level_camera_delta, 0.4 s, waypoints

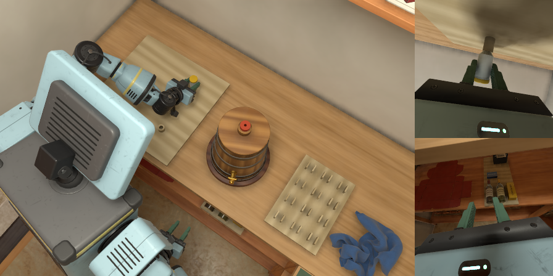R -95 1491 219, 45 53 72, 87 -8 -48, 40. L -55 1358 786, 50 50 71, -82 0 58, 31. Base. Camera 2292, 0 93 37, 100 0 0

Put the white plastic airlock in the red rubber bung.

L500488500500500500490
